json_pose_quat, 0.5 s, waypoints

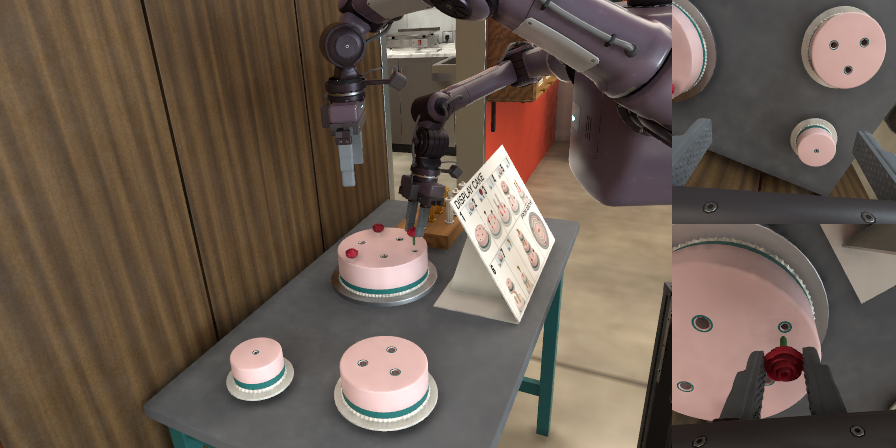R 421 -280 149, 20 16 -97, -63 77 0, 28. L 512 -7 399, 0 0 -100, 0 100 0, 110. Base. Camera 372 892 696, 18 -90 -40, -98 -16 -10
{"right": {"position": [0.421, -0.280, 0.149], "rotation": [0.125, -0.334, 0.933, 0.043], "gripper": 0.028}, "left": {"position": [0.512, -0.007, 0.399], "rotation": [0.001, 0.000, -1.000, -0.001], "gripper": 0.110}, "base": [0.000, 0.000, 0.000]}

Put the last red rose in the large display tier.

{"right": {"position": [0.419, -0.278, 0.144], "rotation": [0.124, -0.338, 0.932, 0.044], "gripper": 0.015}, "left": {"position": [0.512, -0.007, 0.400]}}
